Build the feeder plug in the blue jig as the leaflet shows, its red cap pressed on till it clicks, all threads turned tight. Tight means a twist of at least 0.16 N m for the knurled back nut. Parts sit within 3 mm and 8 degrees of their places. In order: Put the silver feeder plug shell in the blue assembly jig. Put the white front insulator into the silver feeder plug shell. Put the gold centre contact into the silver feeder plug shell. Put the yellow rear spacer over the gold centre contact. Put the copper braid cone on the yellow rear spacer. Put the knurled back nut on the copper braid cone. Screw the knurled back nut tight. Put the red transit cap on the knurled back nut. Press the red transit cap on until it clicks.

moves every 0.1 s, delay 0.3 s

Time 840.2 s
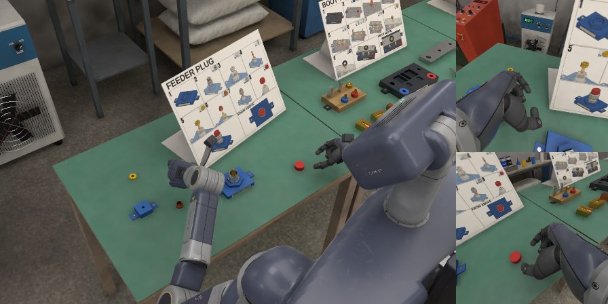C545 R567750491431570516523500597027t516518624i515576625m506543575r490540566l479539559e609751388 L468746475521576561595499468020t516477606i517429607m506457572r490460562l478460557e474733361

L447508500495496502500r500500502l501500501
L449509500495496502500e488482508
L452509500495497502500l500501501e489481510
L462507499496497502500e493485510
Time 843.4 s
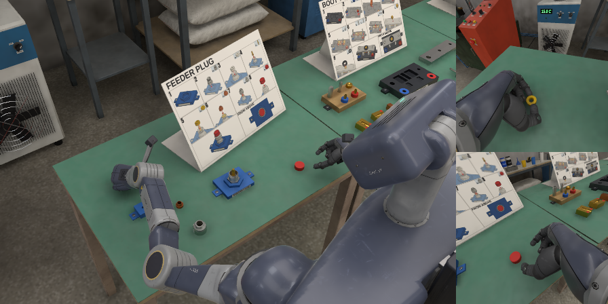C545 R567750491431570516523500597027t516518624i515576625m506543575r490540566l479539559e609750388 L425764484511586550597500477009t518471606i518437608m506457574r490460566l479461559e468717376

L532483493499502500500m500500497r500500497l500500498e498507489
L543486490499503500500i501505498m500500497r500500497l500500498e500511487
L549488489500504500500t500497498i501506497m500500497r500500497l500500498e503513487
L550489489500504499500t500496498i501507497m500500497r500500497l500499498e505512490
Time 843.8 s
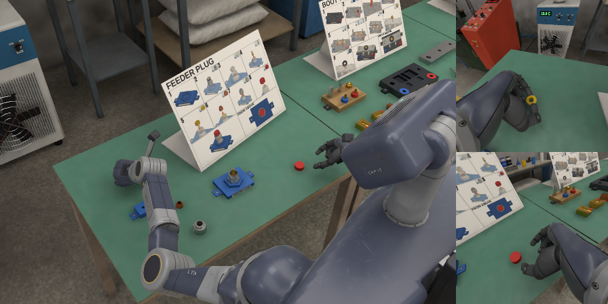C545 R566750491431570516523500597027t516518624i515576625m506543575r490540566l479539559e609750388 L428757483512586550597500477008t518470606i518437608m506457571r490460563l479460557e466718374

L550490490500504499500m500500497l500499498e506511494
L550490490500503500500t499495498i501508497m500500497r500499498l500499498e507510497
L550491489500504500500m500500497r500499498l500499498e508509499
L550491489499504500500i501507497m500499498l500499498e509507501
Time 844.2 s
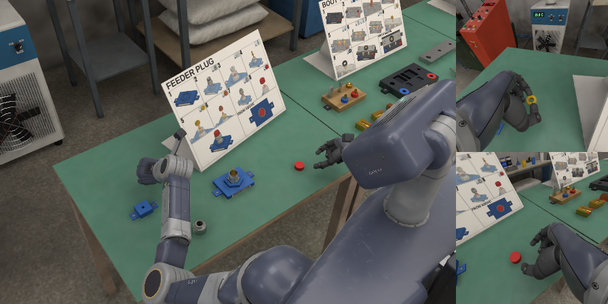C545 R567750491431570516523500597027t516518624i515576625m506543575r490540566l479539559e609750388 L449752479514586549596500472008t518470606i518437608m506457568r490460560l479460555e467723368

L550493489499504500500t500496498i501506497r499499498e509506503
L550493490500504500500t500497498m500499499l500499499e509506505
L549494490500504500500i501505497m500499499r499498499e510505506
L545494490500503499500t500498498i501504498m500499500e510503508
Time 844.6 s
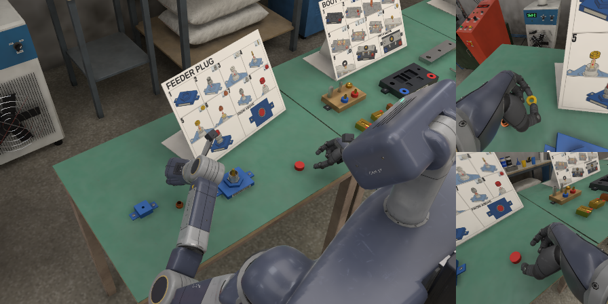C545 R567750491431570516523500597027t516518624i515576625m506543575r490540566l479539559e609750388 L470748474516586549594500467008t518470607i518438608m506457564r490459557l478459552e471727367

L536495492500502499500t499499498m500500501r500499501l501501501
L525497494500502500500t499500499i501503499m500501503r500500502l501501502
L512498497m500501503r500501503
L504499499i500504498m500500503l500501502
